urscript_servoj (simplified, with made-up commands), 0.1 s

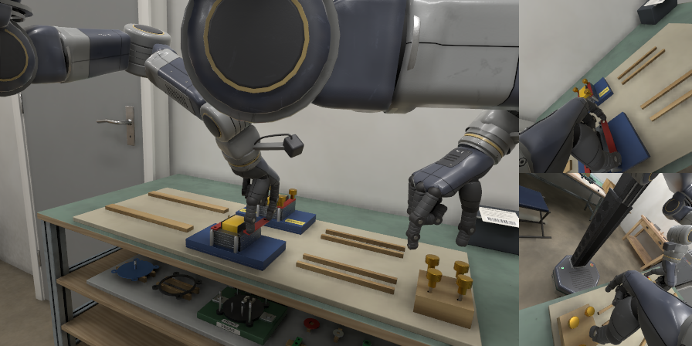R joints 69 89 -94 76 122 -105 -119, 382 -360 130, 0 0 -100, -65 76 0, 46, tips 15 5 124, 15 88 125, 6 44 74, -10 40 66, -22 39 59. L joints -2 97 -110 105 57 -84 113, 400 -55 88, -1 4 -100, -100 0 1, 43, tips 15 -7 125, 15 -84 126, 7 -45 63, -10 -42 56, -22 -41 51. Torso joints 561. Base. Camera -157 -336 329, 86 45 -23, 47 -88 4
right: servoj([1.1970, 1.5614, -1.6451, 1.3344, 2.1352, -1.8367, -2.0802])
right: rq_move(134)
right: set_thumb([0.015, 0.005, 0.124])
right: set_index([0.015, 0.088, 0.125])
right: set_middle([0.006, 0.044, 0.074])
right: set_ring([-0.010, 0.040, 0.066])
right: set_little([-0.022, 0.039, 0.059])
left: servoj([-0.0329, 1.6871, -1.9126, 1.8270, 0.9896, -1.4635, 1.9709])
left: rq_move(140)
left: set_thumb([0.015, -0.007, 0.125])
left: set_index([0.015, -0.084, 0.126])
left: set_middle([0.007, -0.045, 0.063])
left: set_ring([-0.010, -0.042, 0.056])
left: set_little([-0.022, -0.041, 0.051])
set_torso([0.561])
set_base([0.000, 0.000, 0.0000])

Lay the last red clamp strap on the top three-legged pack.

right: rq_move(135)
right: set_middle([0.007, 0.044, 0.075])
right: set_ring([-0.010, 0.040, 0.065])
right: set_little([-0.021, 0.039, 0.060])
left: servoj([-0.0219, 1.6851, -1.9152, 1.8345, 0.9812, -1.4551, 1.9696])
left: rq_move(180)
left: set_thumb([0.017, -0.029, 0.123])
left: set_index([0.017, -0.062, 0.123])
left: set_ring([-0.010, -0.042, 0.057])
left: set_little([-0.021, -0.041, 0.052])
set_base([0.000, 0.000, -0.0003])
